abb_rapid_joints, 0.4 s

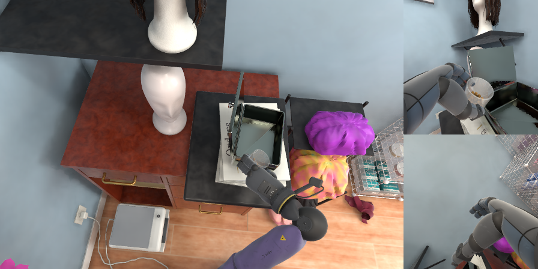R joints 16 -5 -7 144 0 -67 92, 493 -165 1123, 71 71 1, 70 -70 -11, 83, tips 17 -11 104, 26 92 107, 7 92 107. L joints 28 2 -41 114 -55 -105 95, 519 165 958, 69 10 -72, -23 -91 -35, 43, tips 17 -8 106, 26 -67 106, 7 -67 106. Torso joints 320. Camera 273 307 1601, 45 1 -89, 9 -100 3
T_ROB_R: MoveAbsJ [16.2,-4.8,-7.3,144.4,-0.2,-67.4,91.8], vmax, fine, tool0;
T_ROB_R: g_MoveTo 82.6;
T_ROB_R: Set_thumb [16.7,-10.8,104.2];
T_ROB_R: Set_index [26.3,91.8,106.6];
T_ROB_R: Set_middle [7.2,91.8,106.6];
T_ROB_L: MoveAbsJ [27.8,2.4,-40.9,114.5,-55.3,-104.9,95.5], vmax, fine, tool0;
T_ROB_L: g_MoveTo 43.5;
T_ROB_L: Set_thumb [16.6,-7.6,105.8];
T_ROB_L: Set_index [26.3,-66.7,106.3];
T_ROB_L: Set_middle [7.2,-66.7,106.3];
Set_torso [319.7];

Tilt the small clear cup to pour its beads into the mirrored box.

T_ROB_L: MoveAbsJ [34.4,0.7,-44.1,104.5,-58.0,-107.2,84.4], vmax, fine, tool0;
T_ROB_L: g_MoveTo 28.3;
T_ROB_L: Set_thumb [19.4,-22.8,104.7];
T_ROB_L: Set_index [26.3,-56.7,104.3];
T_ROB_L: Set_middle [7.2,-61.5,105.3];
